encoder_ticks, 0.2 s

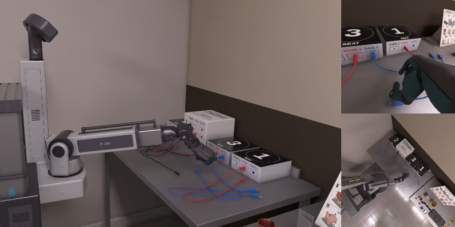R joints 22 98 85 14 -59 24, 710 -192 53, 24 40 -88, 77 -63 -8, 9, tips 17 28 104, 18 67 105, 7 36 86, -9 31 78, -18 32 70. Torso joints 452. Base. Camera -96 -1541 683, 40 89 -24, 92 -40 3
2303,3163,85,2202,1380,2324,9,17,28,104,18,67,105,7,36,86,-9,31,78,-18,32,70,452,0,0,2048

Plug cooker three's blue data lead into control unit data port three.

2348,3160,84,2313,1340,2164,8,17,27,104,17,68,105,7,36,87,-9,31,77,-18,32,70,452,0,0,2048
